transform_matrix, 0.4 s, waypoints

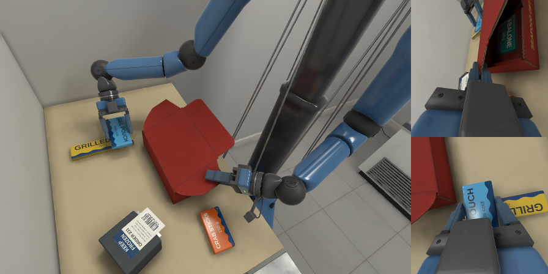R 493 -360 928, 20 61 -76, 95 -31 0, 71. L 389 14 997, 43 -84 -32, -44 12 -89, 8. Base. Camera 689 215 1559, -52 -43 -74, -73 67 12
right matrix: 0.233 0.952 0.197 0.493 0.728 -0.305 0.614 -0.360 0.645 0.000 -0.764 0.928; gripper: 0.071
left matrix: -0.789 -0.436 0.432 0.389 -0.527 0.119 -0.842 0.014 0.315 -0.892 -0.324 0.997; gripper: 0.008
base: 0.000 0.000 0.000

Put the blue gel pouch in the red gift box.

right matrix: 0.223 0.956 0.191 0.396 0.729 -0.294 0.618 -0.397 0.647 0.002 -0.763 0.919; gripper: 0.066
left matrix: -0.788 -0.440 0.431 0.389 -0.525 0.115 -0.843 0.013 0.321 -0.891 -0.321 0.995
